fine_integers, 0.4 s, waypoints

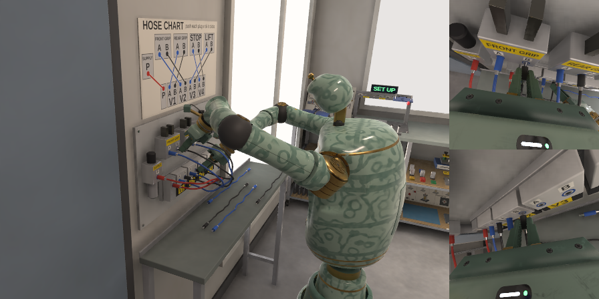R 598 25 207, 63 39 -67, 0 -86 -51, 12. L 596 169 343, 65 0 -76, -1 -100 0, 12. Base. Camera -46 1267 773, 38 -87 -32, -91 -41 3
59803,2521,20750,-24793,2436,-8785,1214,59650,16901,34312,-29489,95,-10819,1215,0,0,0

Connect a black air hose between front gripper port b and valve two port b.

60879,2568,20750,-24745,2433,-8873,0,60808,16765,34312,-29478,140,-10909,43,44,-2,-5
